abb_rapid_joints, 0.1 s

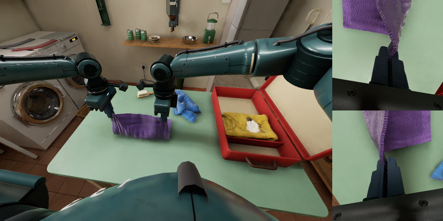R joints 103 1 -108 85 106 -73 -11, 425 68 133, 0 1 -100, 100 1 0, 3. L joints 107 62 -114 112 95 -79 -42, 417 288 129, -1 0 -100, -100 1 1, 3. Torso joints 378. Base. Head 9 46. Camera 109 12 507, 69 10 -72, 15 -99 0
T_ROB_R: MoveAbsJ [103.5,1.1,-108.1,84.9,105.8,-73.3,-11.1], vmax, fine, tool0;
T_ROB_R: g_MoveTo 2.6;
T_ROB_L: MoveAbsJ [107.4,62.1,-114.2,112.2,94.6,-79.1,-42.3], vmax, fine, tool0;
T_ROB_L: g_MoveTo 2.6;
Set_torso [377.6];
Set_base [0.0,0.0,0.0];
Set_head [8.6,45.8];

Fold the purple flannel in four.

T_ROB_R: MoveAbsJ [103.4,1.1,-108.2,84.6,105.7,-73.3,-11.2], vmax, fine, tool0;
T_ROB_R: g_MoveTo 1.4;
T_ROB_L: MoveAbsJ [107.3,61.9,-114.1,111.8,94.6,-79.0,-42.4], vmax, fine, tool0;
T_ROB_L: g_MoveTo 0.2;
